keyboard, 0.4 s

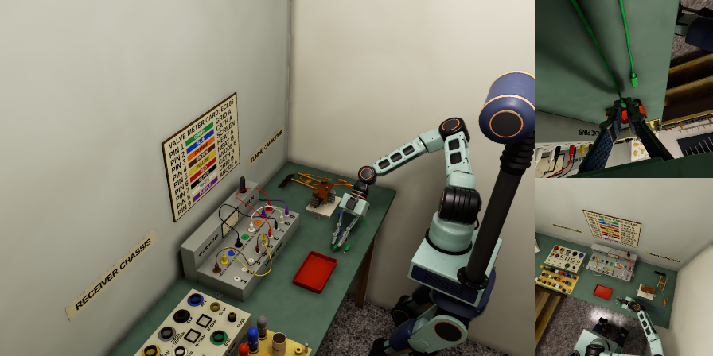R 270 1181 1295, -42 71 -57, 81 1 -59, 11. Base. Camera 1226, 0 56 83, 100 0 0

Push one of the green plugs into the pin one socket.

> d2 r93 i3 q3 l1 x11
